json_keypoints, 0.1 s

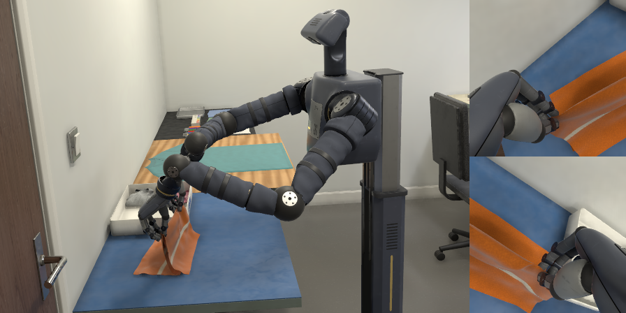R 587 24 123, -15 4 -99, 95 -27 -15, 0, tips 16 42 123, 22 56 126, 4 54 125, -13 49 122, -27 51 109. L 647 218 125, -18 -8 -98, -95 28 15, 0, tips 15 -38 125, 21 -51 126, 4 -49 126, -13 -47 122, -28 -49 109. Base. Camera 634 1751 748, -13 -96 -26, -99 15 -6
{"right": {"points": [604.9, 18.8, 241.9, 577.8, 26.7, 124.9, 596.8, 21.2, 121.8], "thumb": [16.1, 41.9, 123.1], "index": [21.7, 56.2, 125.7], "middle": [4.2, 53.7, 124.9], "ring": [-12.7, 49.5, 121.9], "little": [-27.2, 51.1, 108.9]}, "left": {"points": [668.8, 227.2, 242.6, 638.0, 220.9, 126.3, 656.9, 215.4, 123.3], "thumb": [15.2, -38.0, 124.9], "index": [21.1, -51.0, 125.9], "middle": [4.5, -48.9, 125.5], "ring": [-12.8, -47.4, 122.1], "little": [-28.1, -48.6, 108.7]}, "base": [0.0, 0.0, 0.000]}

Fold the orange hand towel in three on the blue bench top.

{"right": {"points": [613.7, 16.0, 235.6, 585.2, 24.5, 118.9, 604.2, 19.0, 115.6], "thumb": [16.5, 54.9, 118.0], "index": [20.6, 45.4, 121.7], "middle": [4.4, 50.7, 123.5], "ring": [-12.7, 50.3, 121.9], "little": [-27.1, 51.1, 108.9]}, "left": {"points": [677.2, 225.3, 237.2, 645.3, 218.6, 121.2, 664.5, 213.0, 118.1], "thumb": [17.2, -58.5, 117.1], "index": [19.8, -39.2, 121.2], "middle": [4.7, -44.7, 122.9], "ring": [-12.8, -48.3, 122.1], "little": [-28.0, -48.5, 108.7]}, "base": [-0.1, 0.0, 0.000]}
